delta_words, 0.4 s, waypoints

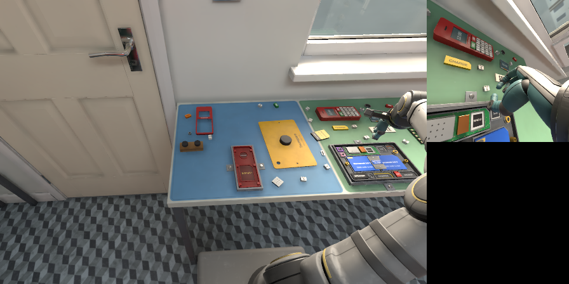R 525 490 472, 0 100 -2, 58 2 81, 6, tips 15 26 91, 15 53 92, 6 37 62. Base. Head -3 48. Camera 1327, 0 74 67, 100 0 0

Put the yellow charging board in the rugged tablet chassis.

R left 49 up 2 away 47 tipaway 1 cw 38 close 1t500500500i500500500m500500500 B500500500 E499500
